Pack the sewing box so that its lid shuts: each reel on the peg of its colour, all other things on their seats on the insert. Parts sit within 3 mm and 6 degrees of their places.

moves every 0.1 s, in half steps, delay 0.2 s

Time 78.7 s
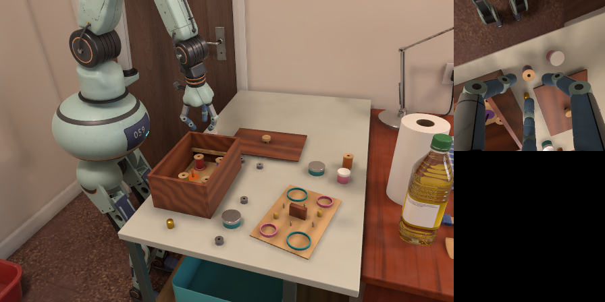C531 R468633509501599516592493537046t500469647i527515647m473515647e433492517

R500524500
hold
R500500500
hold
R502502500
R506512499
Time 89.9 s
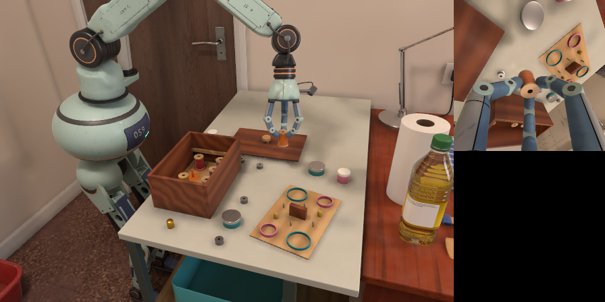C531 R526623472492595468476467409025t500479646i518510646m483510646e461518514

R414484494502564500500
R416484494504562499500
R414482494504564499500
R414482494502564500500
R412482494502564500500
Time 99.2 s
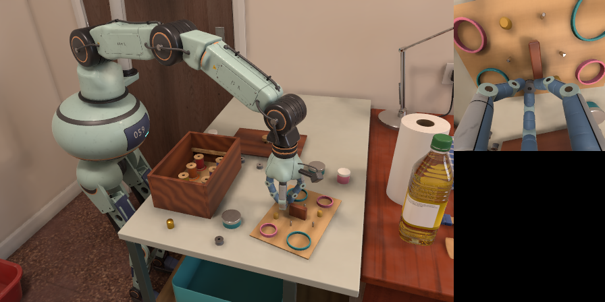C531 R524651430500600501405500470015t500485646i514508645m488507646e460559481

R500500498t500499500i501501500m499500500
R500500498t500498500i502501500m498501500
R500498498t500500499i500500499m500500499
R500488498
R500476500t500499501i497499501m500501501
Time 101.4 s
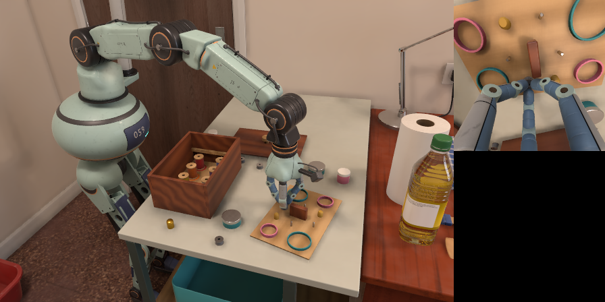C531 R524650430500600501405500470006t500489646i510505646m490504646e460559481

R493456497500494500500t500482501i515510501m485510501
R483444494500486500500t500474501i527517500m473517500
R468456490500478500500t500473501i525515501
R458478488500470500500t500485500i515509500m485509500
R454494486500466500500i505503500
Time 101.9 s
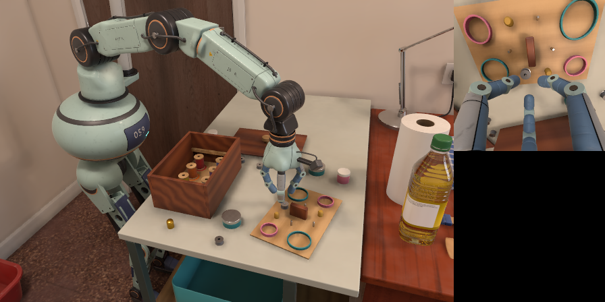C531 R522642429500600501406500465032t500475647i520512647m480511647e459552481

R454504486500466500500
R451510485500466500500
R454510486500466500500
R454512486498466500500
R453512484498466500500
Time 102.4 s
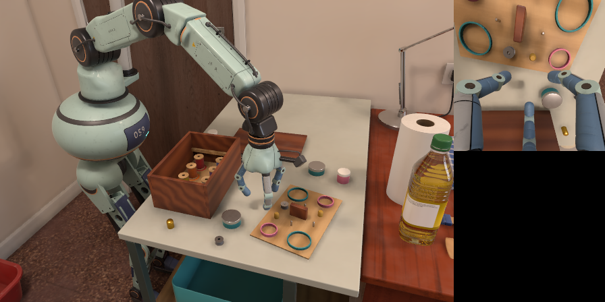C531 R508641425500600501423501436065t500460647i535520647m465520647e453541479

R454512486500468502500
R454512486500468502500
R456512486500468500500
R458512488500470500500
R468510490500476500500
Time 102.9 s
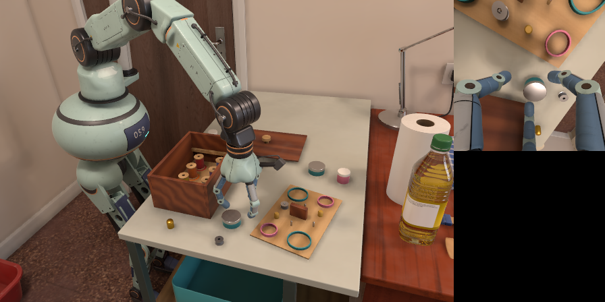C531 R496644422500600500447500415065t500460647i535520647m465520647e448536476

R479506493500484500500
hold
hold
hold
R500500500
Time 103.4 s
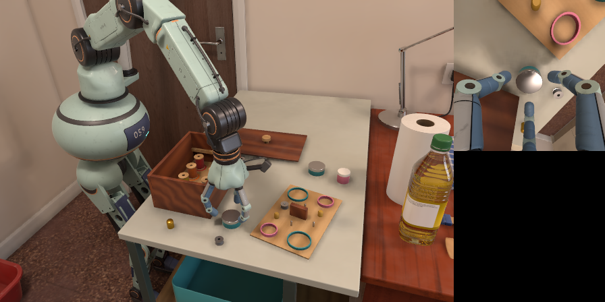C531 R490646420500600500461500408065t500460647i535520647m465520647e445534474

R498502500
R498512500498498500500
R500522500t500505500i496497500m504498500
R500524500
R500520500t500505500i495497500m504498500
Rt500506500i495497500m504498500
R500504502t500505500i495497500m504498500
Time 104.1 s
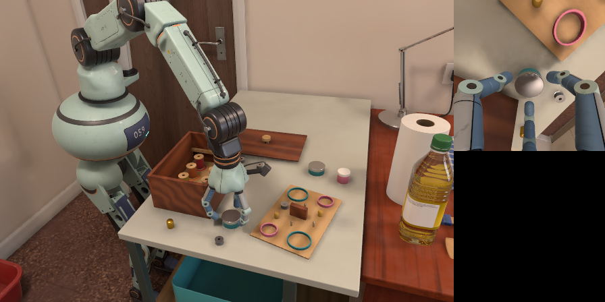C531 R489650420500600500462499407059t500463647i533519647m467519647e446536474

Rt500506500i495497500m504497500
Rt500506500i495497500m504497500
Rt500506500i495497500m504497500
Rt500503499i497498499m503499499
R500496498t500506497i492495496m508496497
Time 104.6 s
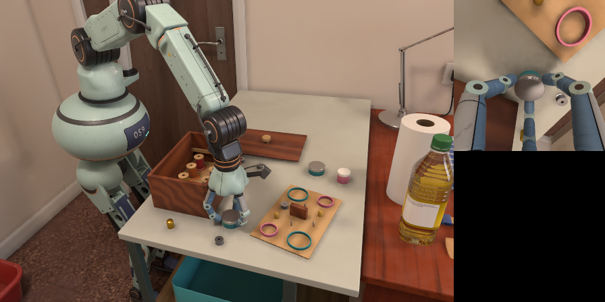C531 R489651420500600500462499407046t500470647i527515647m472516647e446537474

R500474498t500510496i486492494m513492495
R504446501t500512495i485491493m514491494
R518430510t500511496i486492494
R539430519m514492495
R563454529
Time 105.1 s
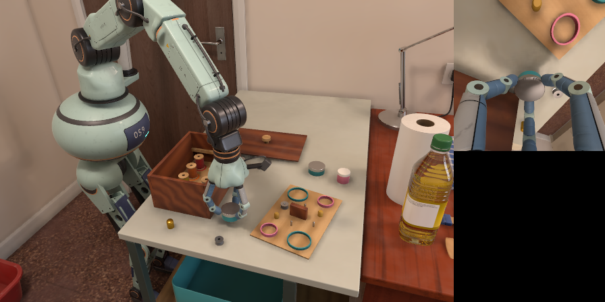C531 R490643420500600499462499407043t500472646i525514646m473515646e445533475

R578486537
R585504541
R587510542
R587512542
R585512541
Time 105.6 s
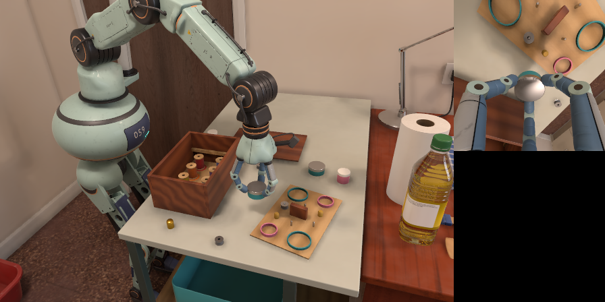C531 R509636429499600499462499408043t500472646i525515646m473515646e451534481

R580512539502500498500
R576510538
R561508530
R539506521
R520504509
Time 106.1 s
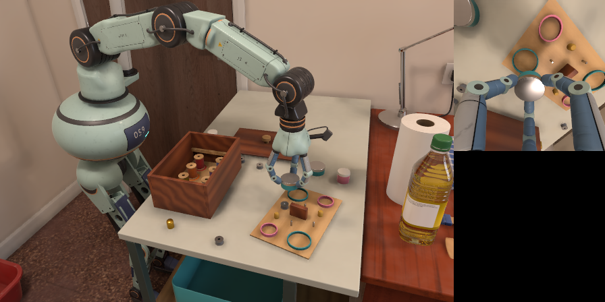C531 R529639439500600500462500408043t500472646i525515646m473515646e462549487

hold
hold
hold
hold
R502514502498500500500
R505530503496500503500
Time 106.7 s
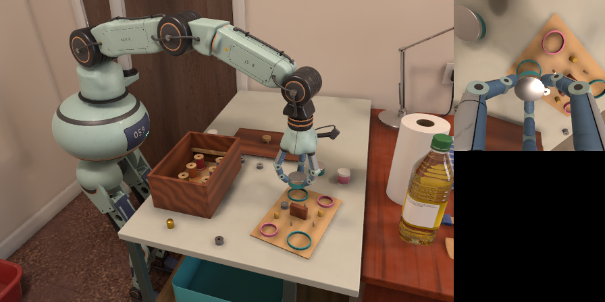C531 R534640442500600500462500408043t500472646i525515646m473515646e465555488

R507536503496500503500
R504534501
R500528502
R500524500
R500514500
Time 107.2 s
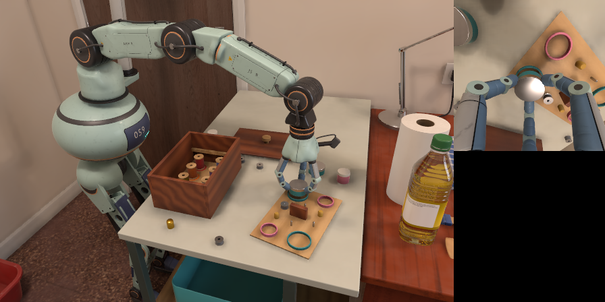C531 R535647442499600498462498408043t500472646i525515646m473515646e466561488

hold
Ri487492495m515493494
hold
Rt500508497i490494496m511494496
Rt500503499i496498499m503498499
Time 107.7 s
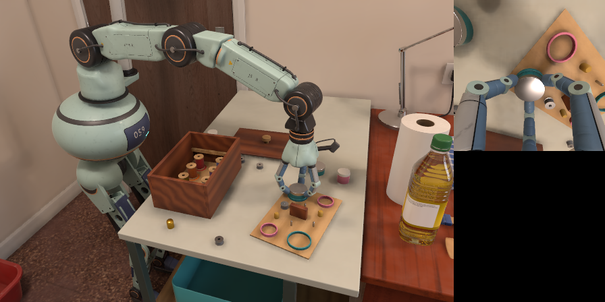C531 R535650442499600498462498408043t500472646i525514646m473515646e466563488

Rt500499500i500501500m499500500
Rt500497500i502502500m497501500
Rt500496500i503502500m496502500
hold
Rt500497500i502501500m499501500
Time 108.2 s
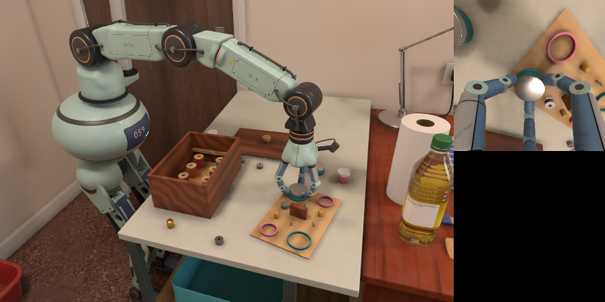C531 R535650442499600498462498408046t500470647i527516647m472516646e466563488

Rt500498500i502501500
R500496498t500497500i503501500m499500500
R499476492498502498500
R495454482497506496500t500505500i496497500m504498500
R492448459497510492500t500505500i495498500
R486458433497516490500t500505500i495498500
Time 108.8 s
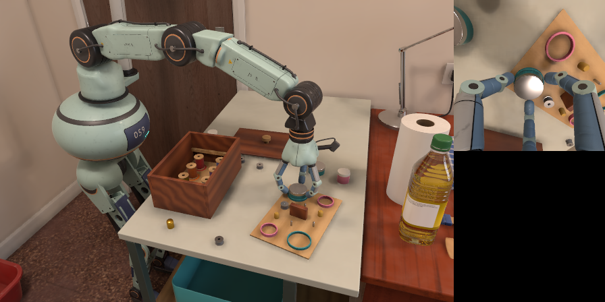C531 R535649442499600498462497408055t500465647i530518647m469518646e466561488

R483476422496518486500t500504500i496498500m504498500
R483492424496518486500t500502499i497498499m502499499
R487500439496514488500t500506498i493496497m507496498
R492504459497510492500t500502500i498498500m502499500
R497500480t500505499i494496498m506496498
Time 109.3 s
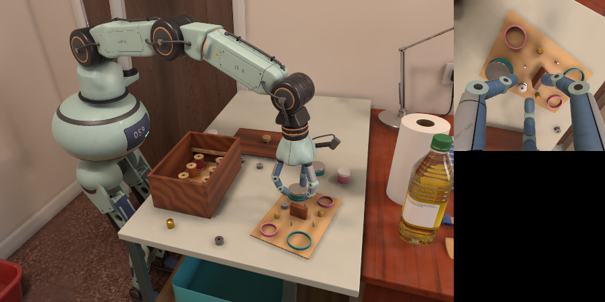C531 R532639425509599494449499414042t500471646i525515647m474515646e460557482

R499500494t500497501i503501501m498501501
Rt500498501i503502501m498501501
Rt500497501
R500504500
R498520502
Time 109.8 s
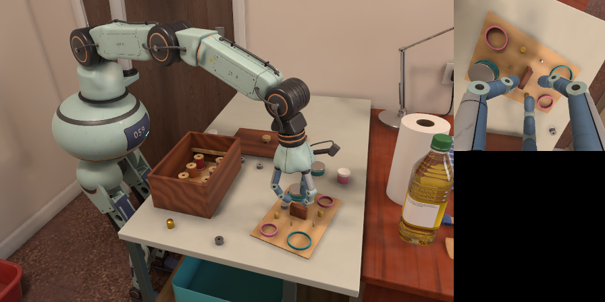C531 R531639419512599492445500417037t500473646i522513646m477513646e459559479

R496538503t500506500i495497500m504497500
R498540502t500512500i490494500m510494500
R500532500i490494500
R500520500t500502500i496498500m505498500
R500510500t500505498i493496497m507496497
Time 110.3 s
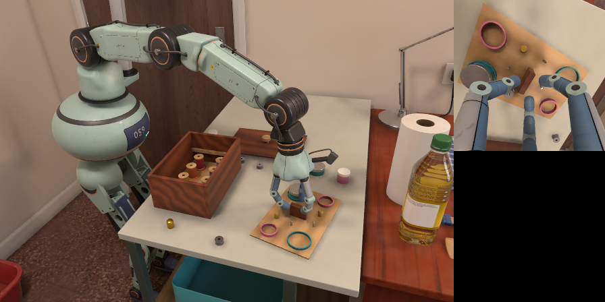C531 R530645420511599492445500416031t500477647i521512647m479512647e459562479

Rt500512494i485492491m514492491
Rt500522489i476486484m524486484
Rt500521489
Rt500521488i487487490m513487490
Rm511487491
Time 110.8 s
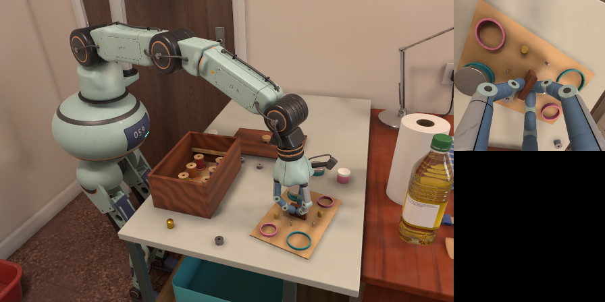C531 R531648420512599492445500416008t500484646i506507642m493507642e459564479

Ri489486490
Rm511486491
hold
Rt500521488i490485491m510485491
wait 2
R482498517500492500500
R464496533500486500500i491484491m509485491
R452494543500484500500
R450496545502482500500
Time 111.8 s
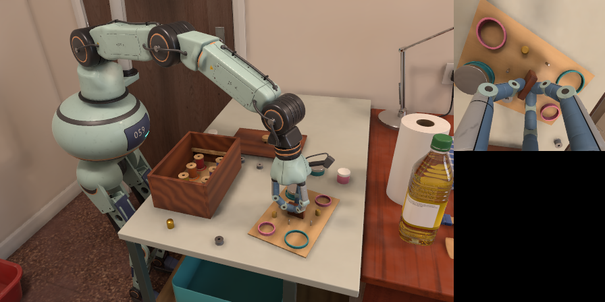C531 R528648422512599492448500414006t500485646i506507643m494507642e459559479

R450498545502482500500i492484491m508485492
R452500545500484502500
R461500536500486502500
R472502528502490500500
R484502514502494500500t500522486i493484491m506485492
